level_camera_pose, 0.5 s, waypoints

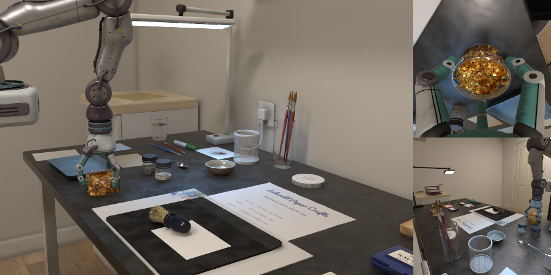R -265 364 1084, 0 100 0, -79 0 61, 80, tips 0 -48 123, 40 23 123, -40 23 123. Camera 397, 0 22 97, 100 -1 0
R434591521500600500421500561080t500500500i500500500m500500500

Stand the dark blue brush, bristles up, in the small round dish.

R434591521500600500421500561093t500495500i506504500m494503500
